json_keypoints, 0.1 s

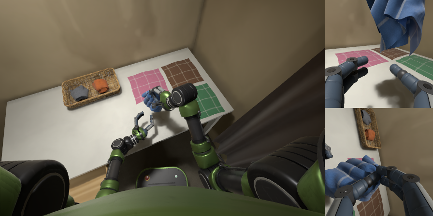R 508 24 1111, 68 58 -44, 50 7 86, 0, tips 0 -5 143, 12 4 145, -12 7 146. L 469 75 925, 94 -34 -3, -34 -94 0, 40, tips 0 29 145, 12 -28 147, -12 -28 147. Base. Head -3 62. Camera 96 -3 1724, 47 -2 -88, -5 -100 0
{"right": {"points": [425.6, -45.9, 1163.6, 502.6, 23.4, 1102.2, 512.6, 24.7, 1119.4], "thumb": [0.0, -5.4, 143.3], "index": [11.5, 3.7, 144.9], "middle": [-11.5, 7.3, 145.9]}, "left": {"points": [356.7, 115.7, 929.0, 459.1, 46.5, 925.0, 479.6, 102.6, 925.0], "thumb": [0.0, 29.1, 145.5], "index": [11.5, -27.9, 146.8], "middle": [-11.5, -27.5, 146.7]}, "base": [0.0, 0.0, 0.000], "head": [-0.052, 1.082]}

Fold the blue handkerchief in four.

{"right": {"points": [425.7, -45.6, 1163.7, 502.7, 23.6, 1102.3, 512.7, 25.0, 1119.5], "thumb": [0.0, -2.6, 142.2], "index": [11.5, 2.0, 144.1], "middle": [-11.5, 3.5, 143.8]}, "left": {"points": [354.2, 96.4, 931.0, 463.5, 38.7, 926.8, 477.8, 96.7, 926.9], "thumb": [0.0, 29.2, 145.4], "index": [11.5, -28.0, 146.7], "middle": [-11.5, -27.6, 146.6]}, "base": [-0.1, 0.0, 0.000]}
